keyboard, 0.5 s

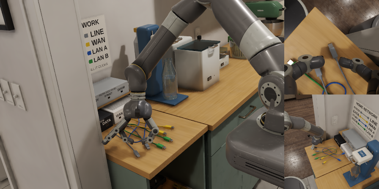R -82 612 975, -10 95 -29, -99 -9 5, 27, tips 0 -26 158, 30 125 157, 0 24 160, -30 125 157. Base. Camera 662, -4 38 92, 99 10 0

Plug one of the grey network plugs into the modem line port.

> a14 f32 s5 k2 q1 l1
